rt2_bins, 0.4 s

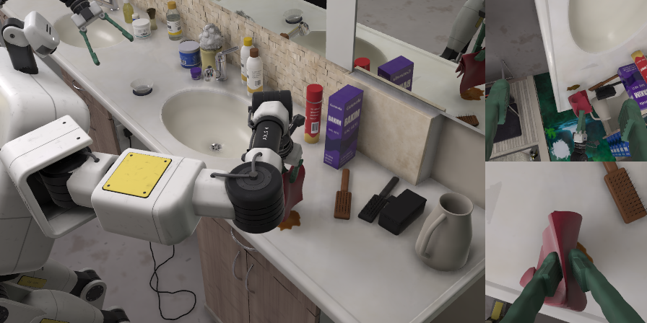R 625 -346 1019, 36 17 -92, 42 -91 0, 8. L 486 381 1174, 19 -68 -71, 92 -13 37, 124. Camera -115 -1143 1953, 46 63 -63, 79 -61 -4

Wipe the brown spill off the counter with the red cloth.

0 128 128 75 120 142 129 246 128 128 128 128 128 128 0
